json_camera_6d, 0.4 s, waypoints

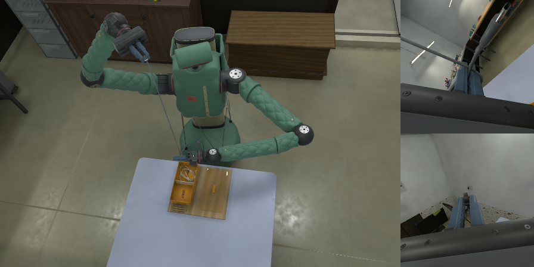R -189 -259 1089, 58 67 -47, -81 55 -22, 11. L -135 136 1771, -99 7 9, 11 25 96, 3. Base. Camera 1889, -11 -51 -85
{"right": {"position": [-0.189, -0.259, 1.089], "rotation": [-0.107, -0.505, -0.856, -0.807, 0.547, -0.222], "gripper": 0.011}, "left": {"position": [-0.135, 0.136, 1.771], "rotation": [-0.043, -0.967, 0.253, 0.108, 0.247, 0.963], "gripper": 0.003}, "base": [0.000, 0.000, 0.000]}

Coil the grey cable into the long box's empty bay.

{"right": {"position": [-0.189, -0.258, 1.088], "rotation": [-0.111, -0.509, -0.854, -0.807, 0.547, -0.222], "gripper": 0.000}, "left": {"position": [-0.135, 0.137, 1.772], "rotation": [-0.042, -0.966, 0.255, 0.107, 0.250, 0.962], "gripper": 0.000}, "base": [0.000, 0.000, 0.000]}
